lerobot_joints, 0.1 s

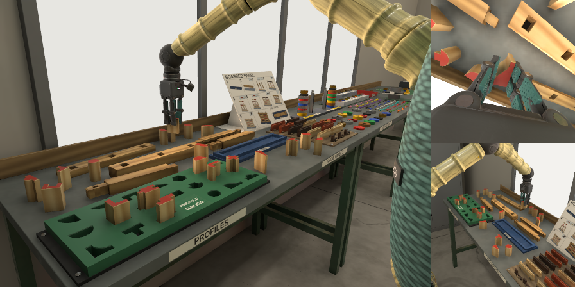R joints 130 24 8 75 -26 -57 6, 880 -440 110, 0 0 -100, 9 100 0, 25. Torso joints 549. Base. Camera 300 518 354, 37 -88 -29, -92 -39 1
{"j1.pos": 130.5, "j2.pos": 24.1, "j3.pos": 7.7, "j4.pos": 74.9, "j5.pos": -25.7, "j6.pos": -57.2, "j7.pos": 6.2, "grip.pos": 22, "t1.pos": 549.4, "forward.pos": 0.0, "left.pos": 0.0, "turn_left.pos": 0.0}

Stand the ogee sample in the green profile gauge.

{"j1.pos": 136.0, "j2.pos": 23.5, "j3.pos": 7.5, "j4.pos": 82.6, "j5.pos": -26.9, "j6.pos": -55.7, "j7.pos": 5.5, "grip.pos": 14, "t1.pos": 549.1, "forward.pos": 0.0, "left.pos": 0.0, "turn_left.pos": 0.0}
